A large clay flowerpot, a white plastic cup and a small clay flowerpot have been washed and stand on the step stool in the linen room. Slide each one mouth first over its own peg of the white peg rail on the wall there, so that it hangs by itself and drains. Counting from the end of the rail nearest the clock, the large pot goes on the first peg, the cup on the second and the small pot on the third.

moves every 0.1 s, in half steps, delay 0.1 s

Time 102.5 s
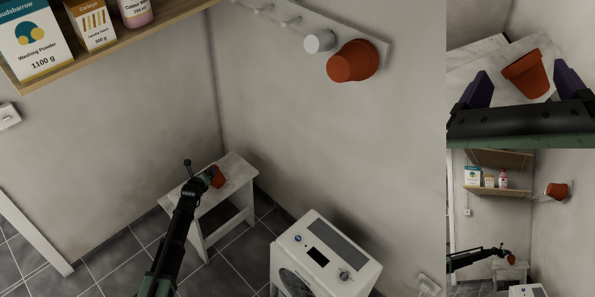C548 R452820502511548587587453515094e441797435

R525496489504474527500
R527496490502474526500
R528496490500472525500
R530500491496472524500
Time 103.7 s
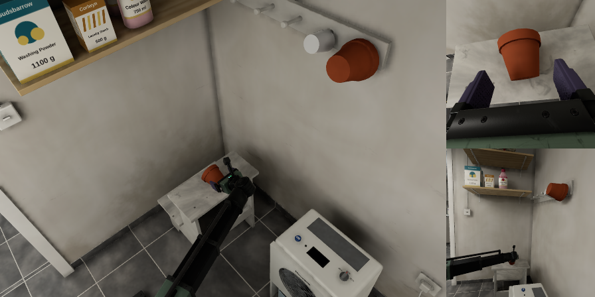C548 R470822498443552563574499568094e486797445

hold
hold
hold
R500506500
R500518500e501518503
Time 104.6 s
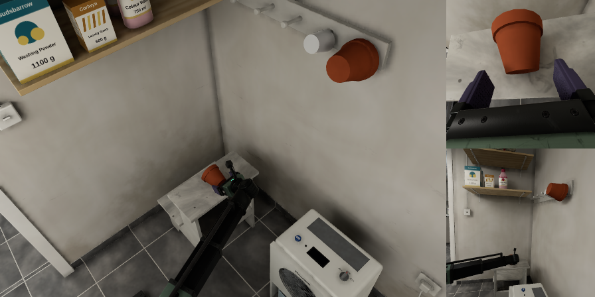C548 R471832498442554561572500569094e487806446

R500544500e500542500
R500528500e501534498
hold
R502500501
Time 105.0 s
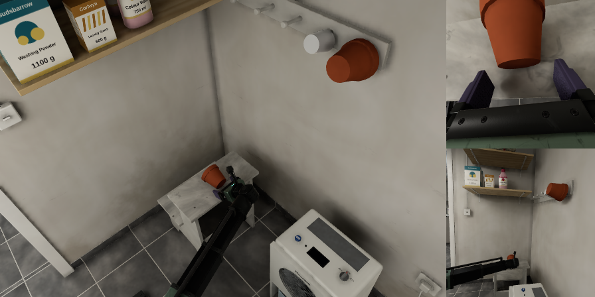C548 R471838498441553561572500569094e487812446

hold
hold
R487500513500502500500
R475500525500504500500
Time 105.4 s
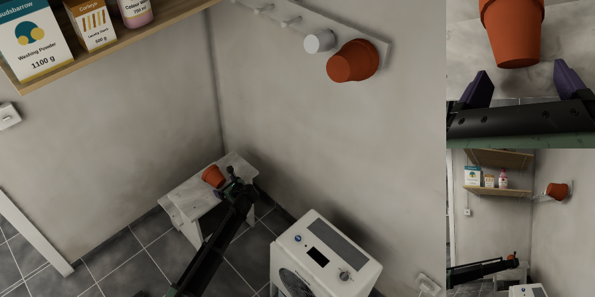C548 R471838498442553562573500569094e487812446

R475500525
R479500520
R481500519
R484500518
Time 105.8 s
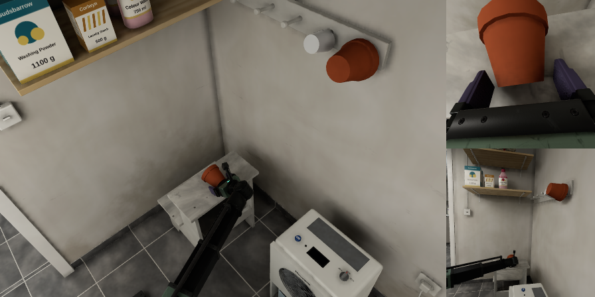C548 R465838503443553562574500568094e482812450

R490500511
hold
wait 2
R500500500500500500460
R500500500500500500460
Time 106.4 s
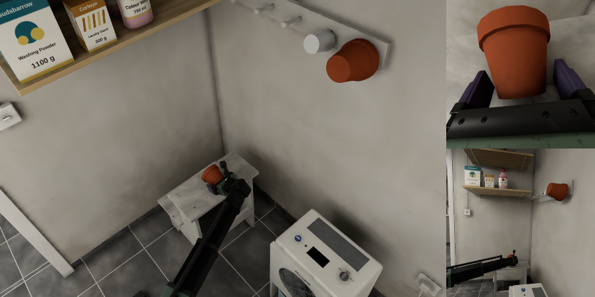C548 R463838505443553562574500568094e480812452

R500500500500500500460
hold
R500500500500500500460
R500500500500500500460
R500500500500500500490
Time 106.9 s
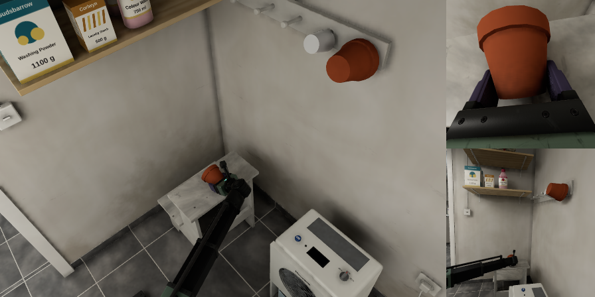C548 R463838505443553562574500568070e480812452

R500500500500500500490
R500500500500500500490
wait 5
R500494500
R500486500e500488500
R500480500e500480500
R500474500e500474500
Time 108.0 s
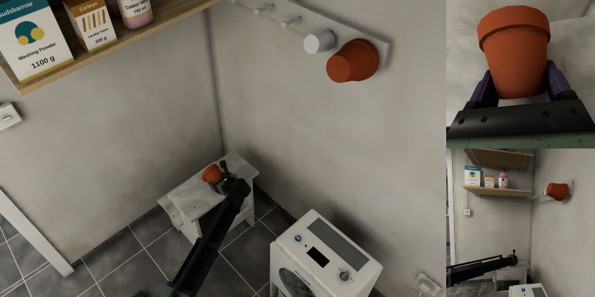C548 R463836505443553562574500568069e480810453

R500466500e501468498
R500460500e501462498
R501456498e503460499
R501450498e503458497
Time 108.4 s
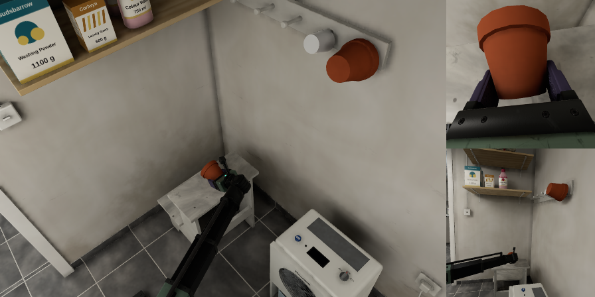C548 R463830505443553562574500568069e480804453

R500444500e503458497
R500444500e503458499
R500448500e503458499
R500448500e502458501
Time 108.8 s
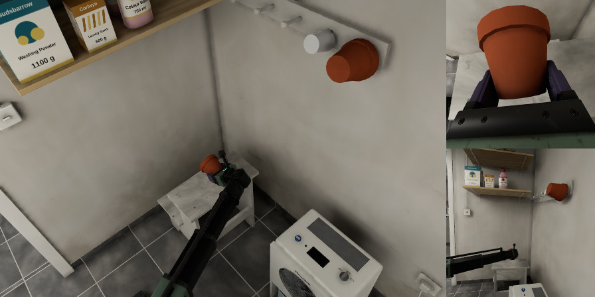C548 R463819505442552563574500568069e481794452

R500448500e502458501
R500448500e500458500
R500450500e500458500
R500450500e500458500
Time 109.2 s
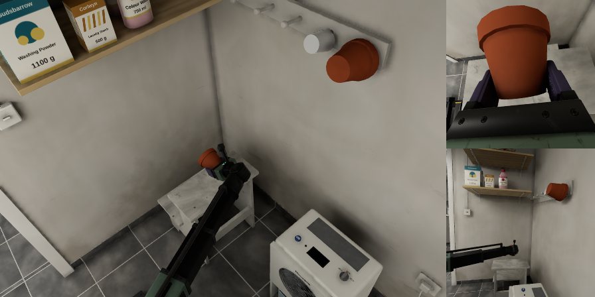C548 R463809505442551563574500568069e481784452

R500450500e500458500
R500450500e500458500
R500448500e501458498
R500448500e501458498
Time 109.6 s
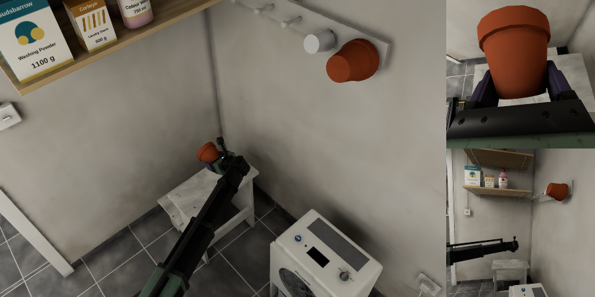C548 R463798505442552563574500568069e481771452

R500448500e501458498
R500446500e501458498
R500450500e500458500
R500450500e500458500
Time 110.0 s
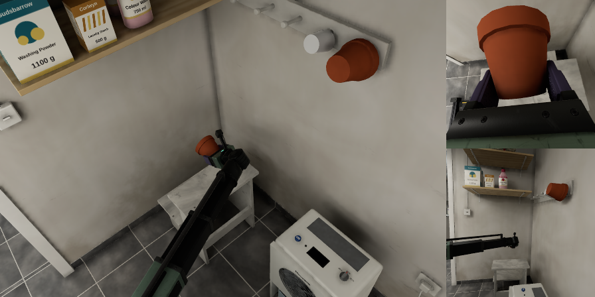C548 R463789505442551563574500568069e481764452

R500448500e501458498
R500448500e501458498
R500448500e501458498
R500448500e501458498
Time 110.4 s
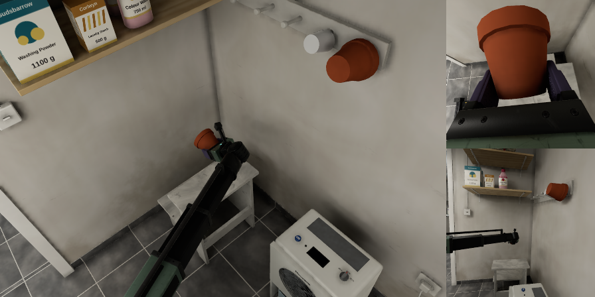C548 R463778505442551563574500568069e481751452

R500448500e501458498
R500450500e501458498
R500448500e501458498
R500450500e501458498
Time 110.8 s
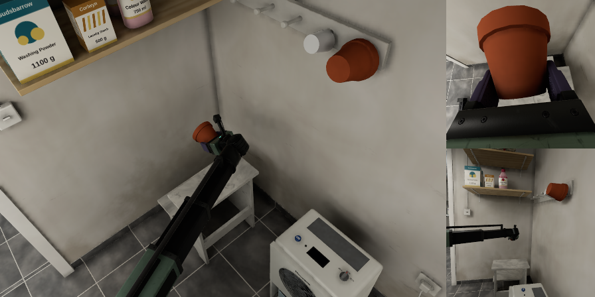C548 R463769505442551563574500568069e481744452

R501450498e501458498
R501448498e501458498
R500450500e500458500
R500450500e500458500
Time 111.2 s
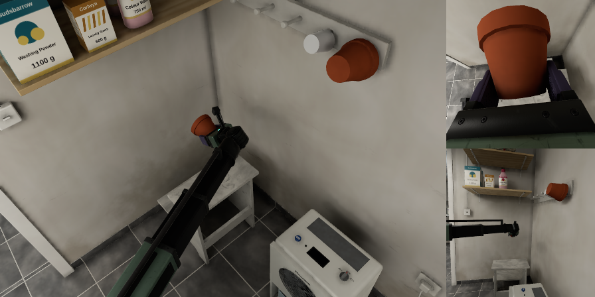C548 R464758505442551563574500568069e481731452

R500448500e501458498
R500448500e501458498
R500450500e500458500
R500454500e500458500
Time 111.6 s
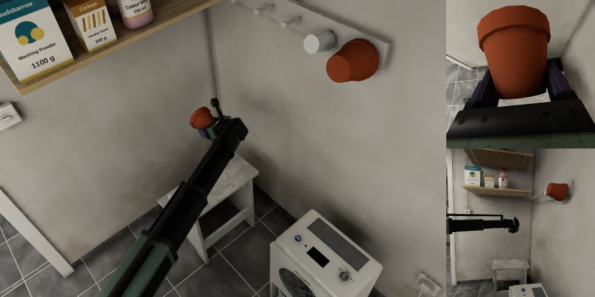C548 R464749505442551563574500568069e481724452

R500460500e497458501
R500466500e497464501
R500474500e500476500
R500484500e500486500
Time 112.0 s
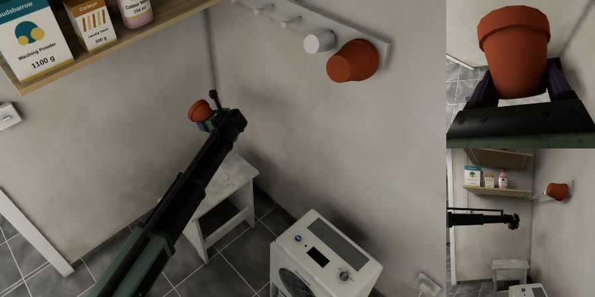C548 R464740505443553562574500568069e480713453

R500490500e500492500
Re500498500
hold
hold
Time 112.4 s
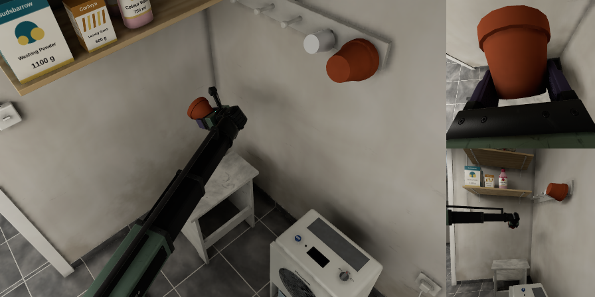C548 R463738505443553562574500568069e480712453

R511502499497510501500
R521506499495518503500
R528508497493524502500
R534510499489530501500
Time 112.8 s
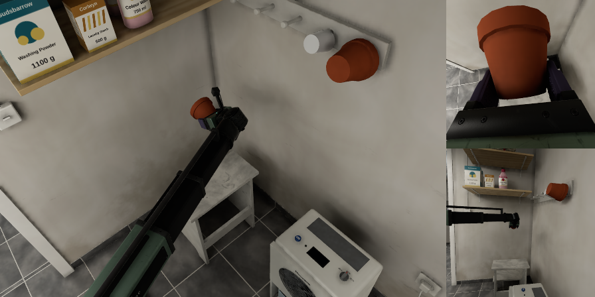C548 R467739505448554566580503561069e481712451

R536510499489534503500
R539510498488534504500
R539510498490534505500
R539510498491534503500
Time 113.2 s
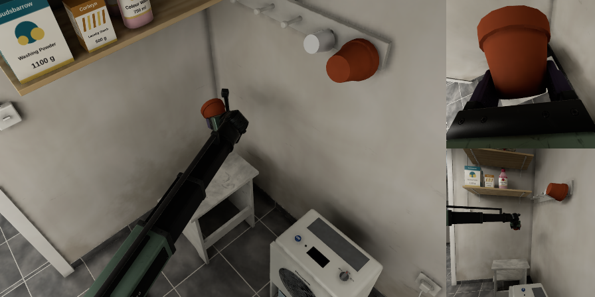C548 R476742505466560573593510535069e481712447

R539510498491534503500
R537510495490534505500
R537510495489536507500
R539508496490536505500
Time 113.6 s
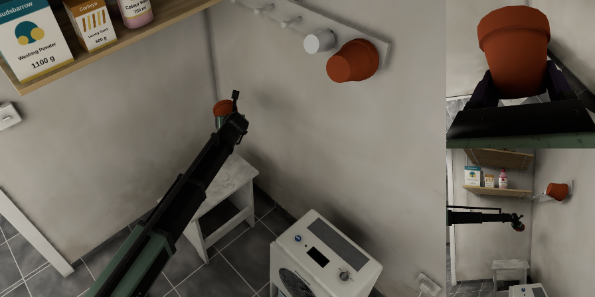C548 R483744504481564574598515512069e481712446

R539508498492534506500
R537510495491534508500
R537510495491534508500
R537508495492534506500
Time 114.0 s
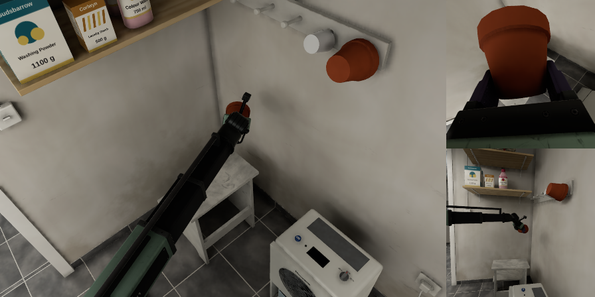C548 R492746504497569573596521484069e481712446

R537508495494534506500
R535508495493534508500
R535508495493536508500
R535508495493536508500
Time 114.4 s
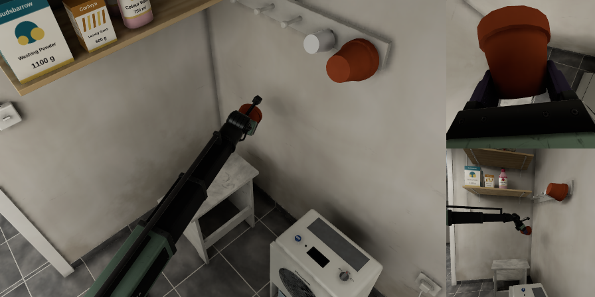C548 R501748503514573567585525455069e483712448

R535508495493534508500
R535508495495534509500
R533508496496532507500
R531508495496530507500
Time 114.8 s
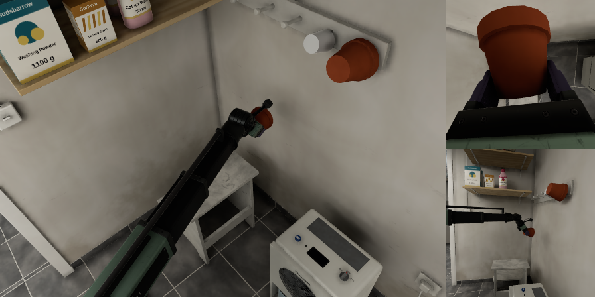C548 R509750502525577558569528433069e485712451

R527506496497526508500
R520504496498520506500
R511502497497512501500
hold
